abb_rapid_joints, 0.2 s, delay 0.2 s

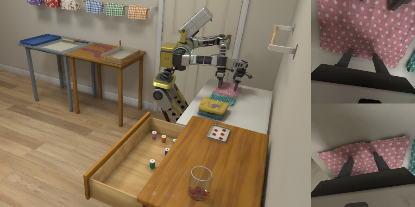R joints 91 -7 -111 50 -71 78 62, 501 54 787, -9 1 -100, -14 -99 0, 60. L joints 100 27 -114 115 -96 68 -100, 376 74 788, 8 -1 -100, -14 -99 -1, 60. Torso joints 310. Base. Camera 334 -2033 1644, -21 86 -46, 96 26 5
T_ROB_R: MoveAbsJ [91.3,-7.3,-110.6,49.6,-70.6,77.7,61.8], vmax, fine, tool0;
T_ROB_R: g_MoveTo 59.8;
T_ROB_L: MoveAbsJ [99.7,27.1,-114.3,115.0,-95.6,67.8,-100.2], vmax, fine, tool0;
T_ROB_L: g_MoveTo 60.2;
Set_torso [310.0];
Set_base [0.0,0.0,0.0];

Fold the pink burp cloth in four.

T_ROB_R: MoveAbsJ [90.6,-7.9,-110.8,49.1,-70.8,77.2,61.9], vmax, fine, tool0;
T_ROB_L: MoveAbsJ [98.9,27.0,-114.8,115.0,-96.7,67.3,-99.7], vmax, fine, tool0;
Set_base [0.2,0.0,0.0];
